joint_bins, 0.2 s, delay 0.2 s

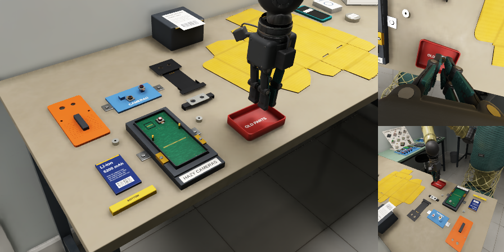R joints 133 30 43 108 -58 -61 47, 704 -132 71, 0 0 -100, 13 -99 0, 10. Torso joints 471. Base. Camera 205 328 536, 67 -37 -64, -48 -88 1

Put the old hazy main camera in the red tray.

127 128 128 128 128 129 128 1 128 128 128 128
